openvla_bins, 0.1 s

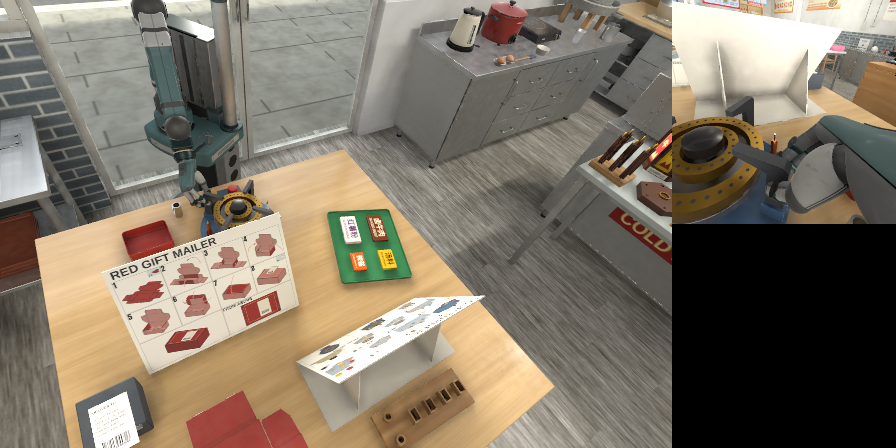R -412 -76 1183, 42 67 61, -23 73 -65, 6, tips 15 35 124, 23 56 126, 6 57 125. Base. Camera 1007, 13 -64 -76

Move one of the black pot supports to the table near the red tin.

128 126 125 128 128 128 0 128 128 128 128 128 128 128 128 128 128 128 128
